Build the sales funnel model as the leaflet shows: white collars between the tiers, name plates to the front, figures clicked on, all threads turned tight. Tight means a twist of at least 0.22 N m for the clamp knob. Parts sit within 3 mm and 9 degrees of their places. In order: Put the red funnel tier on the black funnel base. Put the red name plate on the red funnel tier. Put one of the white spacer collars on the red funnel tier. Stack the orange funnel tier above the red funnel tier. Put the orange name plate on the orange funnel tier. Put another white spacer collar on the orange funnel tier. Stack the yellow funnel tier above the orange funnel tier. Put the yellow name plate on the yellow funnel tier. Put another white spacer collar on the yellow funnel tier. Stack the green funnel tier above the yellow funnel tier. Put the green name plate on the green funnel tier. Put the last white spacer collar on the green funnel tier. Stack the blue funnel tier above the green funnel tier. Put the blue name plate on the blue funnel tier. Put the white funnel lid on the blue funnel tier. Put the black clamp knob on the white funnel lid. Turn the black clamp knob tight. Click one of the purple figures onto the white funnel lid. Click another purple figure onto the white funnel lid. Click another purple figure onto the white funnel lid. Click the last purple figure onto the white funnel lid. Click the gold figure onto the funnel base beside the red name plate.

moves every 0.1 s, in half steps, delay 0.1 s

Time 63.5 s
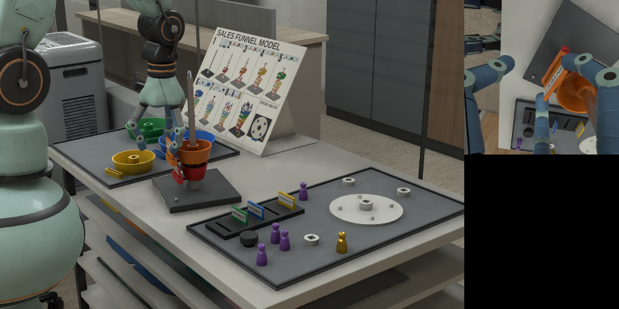C520 R461619596495600501596504528058t500457647i534514649m473516648e432482565

R500512500
R500512500
R500512500
hold
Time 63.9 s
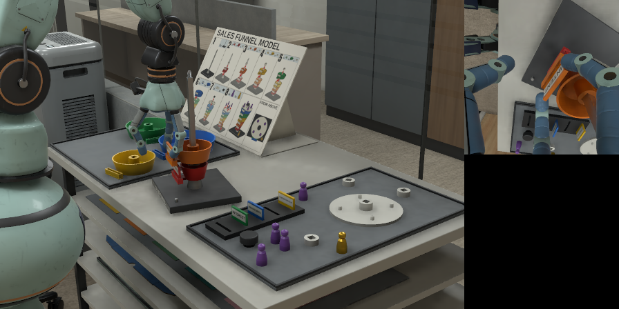C520 R461622596495600501596504528058t500457647i534514649m473516648e434483566

hold
hold
Rt500487500i506504500m491505500
Rt500485500i510506500
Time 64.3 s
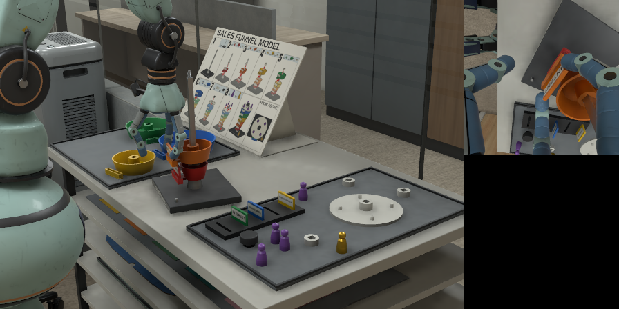C520 R461622596496600501596504528061t500455647i535514649m473517648e434483566

Rt500482499i510506500m491505500
Rt500480497i507504499m491505499
Rt500481496i499502499m495502499
Rt500481495i495501499m498500500
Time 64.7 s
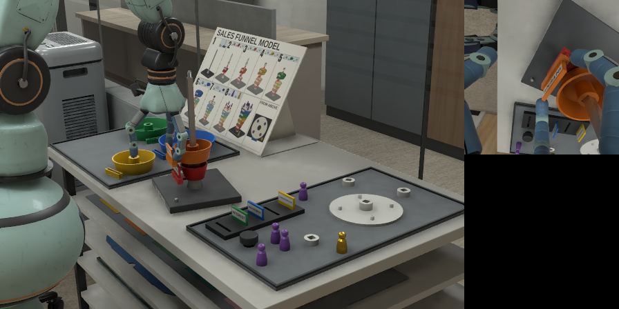C520 R461622596495600501596504528092t500430645i543520648m462523647e434483566

Rt500483495m501499500
Rt500487496i496501499m501499500
Rt500491497
Rt500493498
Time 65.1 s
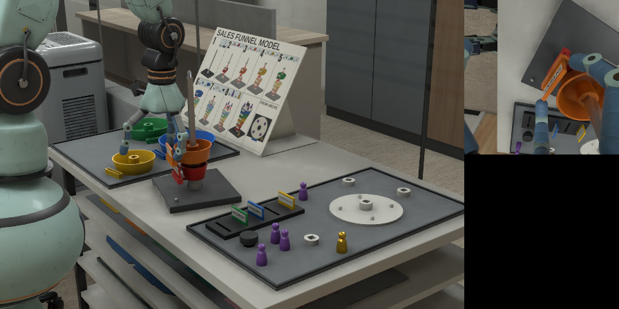C520 R461622596495600501596504528100t500413639i538521647m462522647e434483566

Rt500494498
Rt500494498
R499498499t500491497
R484486490t500492497
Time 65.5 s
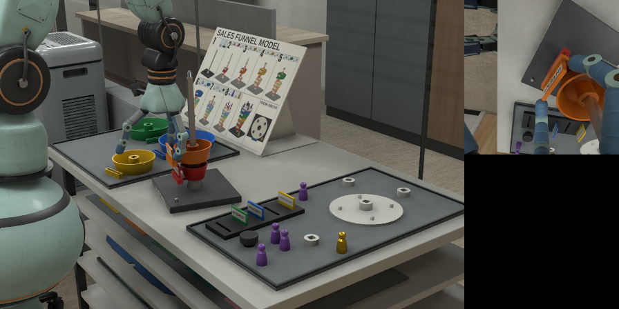C520 R461622596495600501596504528105t500404637i537522647m462522647e434483566

R476474476500502500500t500492496
R497464446501504499500t500491495
R529462419499508499500t500492495
R552464402497510500500t500492495
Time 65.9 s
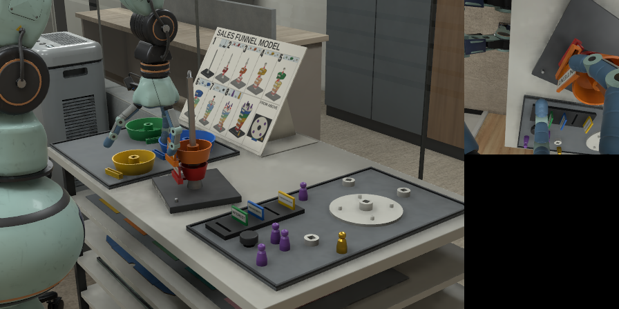C520 R461615585496600501597503525113t500393631i538522647m462522647e427478557

R562466401497510500500t500492494
R566464399499510499500t500493494
R567466401499510499500
R580470408497512497500
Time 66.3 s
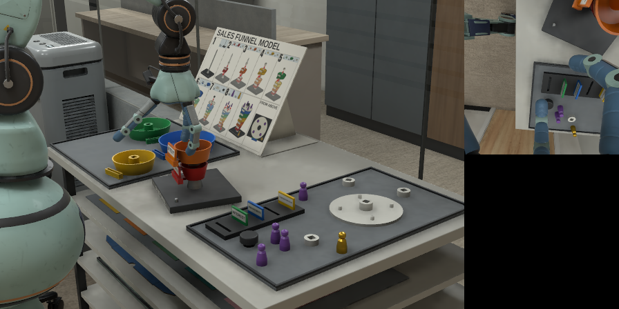C520 R474607563496600502598503518119t500385624i538522647m462522647e424476550

R594478424496514499500
R607494457496516499500t500501500
R616508491496516499500
R616522528497514497500t500502501
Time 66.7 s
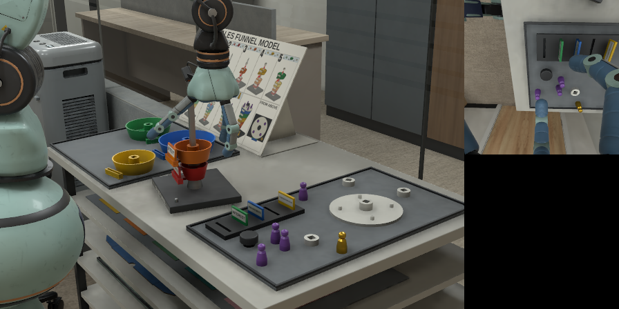C520 R496605553497600501600503507119t500385624i538522647m462522647e437481549

R609532554497512497500t500503502
R598538571499512496500
R590540580500510497500
R588542584500510497500
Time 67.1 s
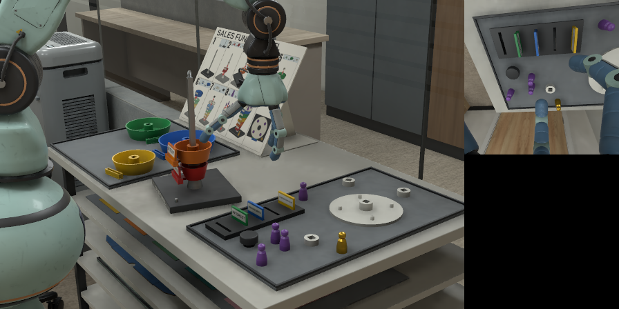C520 R517613567498600500600502498117t500388626i538522647m462522647e455492555

R590544583500510497500
R590542583501510496500
R587542583501510496500
R588542584500510497500
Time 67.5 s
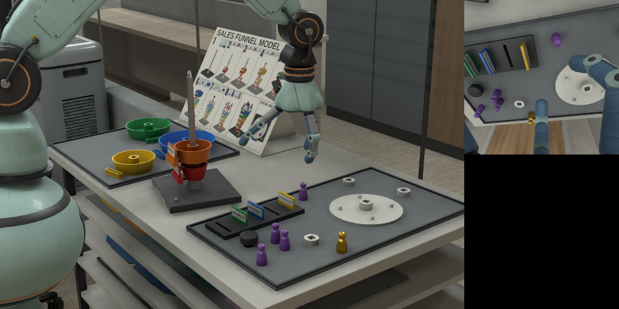C520 R536621585499600500600501490117t500388626i538522647m462522647e470508564

R588542584500510497500
R584542580501510496500
R577538573503508497500
R560530559503506497500
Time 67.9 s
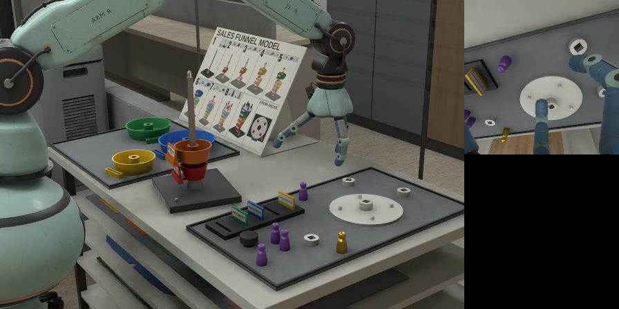C520 R554629601499600500599501484117t500388626i538522647m462522647e481530572

R543522542500504497500
R523512522500502497500
R507506510
hold
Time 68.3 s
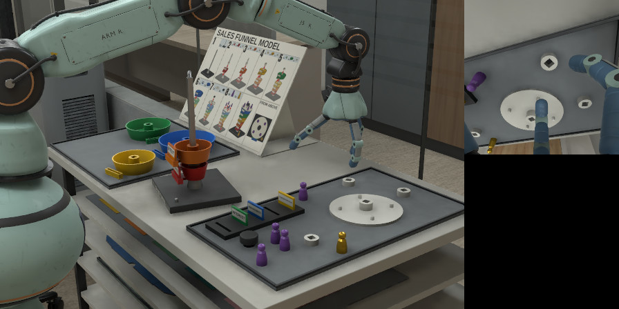C520 R560632607500600500598500481117t500388626i538522647m462522647e484541575

hold
Ri492495500m508495500
hold
hold
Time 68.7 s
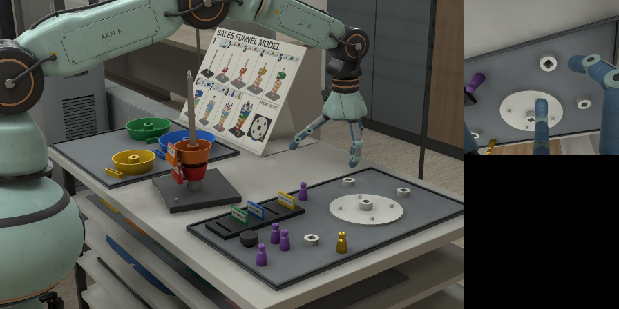C520 R560632607500600500598500482109t500388626i533519647m467519647e484541575

hold
hold
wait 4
R500516500
R499532499
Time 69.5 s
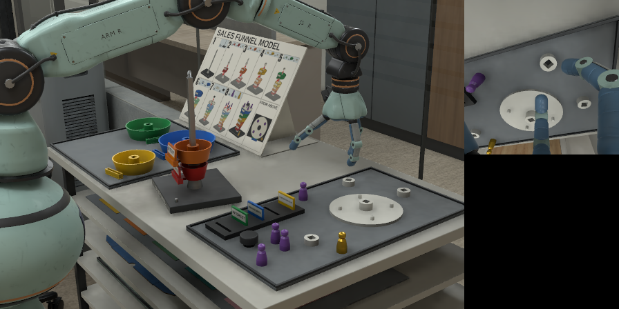C520 R560633607501600500598499482105t500388626i530517647m470517647e484542575

R500546500
R500550500
R499546501
R500534500
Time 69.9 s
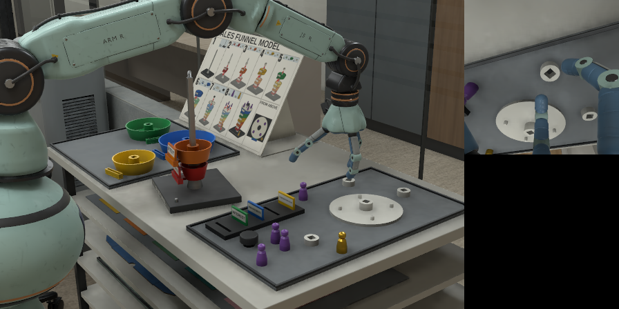C520 R560643607500600500598500482105t500388626i530517647m470517647e485547576

R500518500
hold
R500500500
hold
Ri494497500m506497500
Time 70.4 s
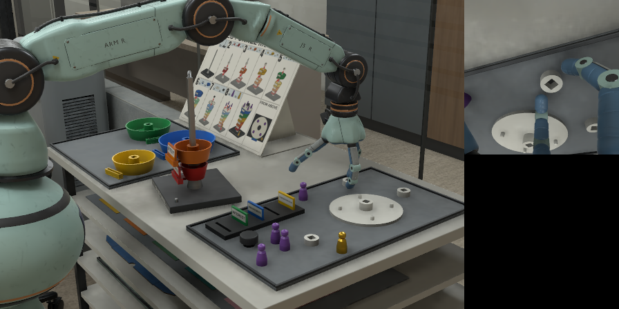C520 R560646607500600500598500482105t500388626i530517647m470517647e486549576

Ri496498501m504498501
Ri496498501m504498501
Ri496498501m504498501
Ri495497501m505497501
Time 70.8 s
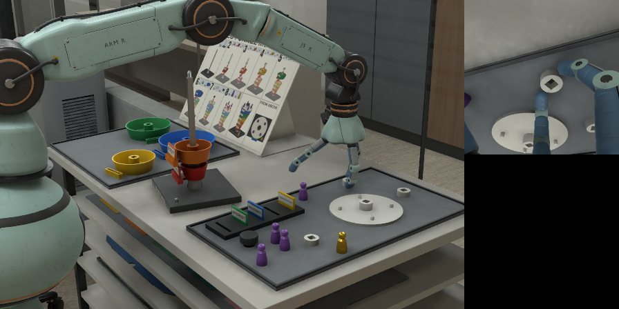C520 R560646607500600500598500482098t500388626i525515648m475514648e486549576

Ri495497500m506497500
Ri494496500m506496500
Ri493496499m507496499
Ri493496499m508496498
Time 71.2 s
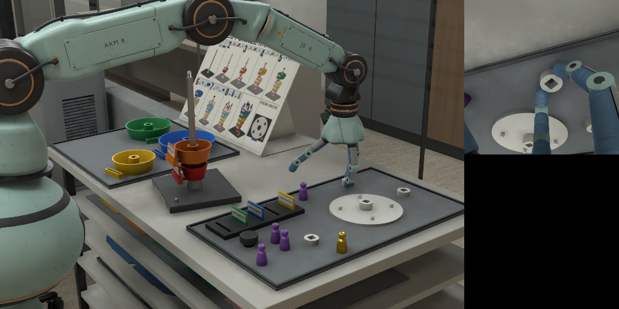C520 R560646607500600500598500482090t500388626i521511649m480511649e486549576

Ri491497498m508496498
Rm508498498
Rm507499498
Ri493499498
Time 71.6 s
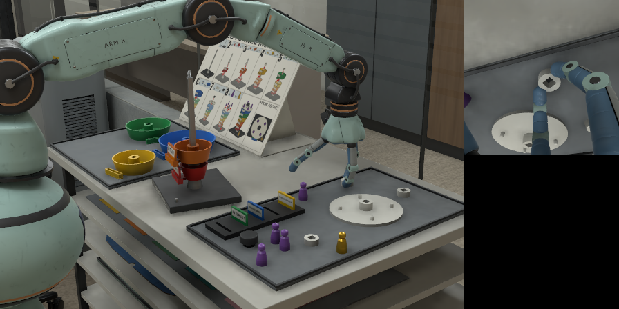C520 R560646607500600500598500482088t500388626i520509649m480509649e486549576

R500498500
R500476500
R497448500501502501500
R484418499501506501500
R469400497500512500500
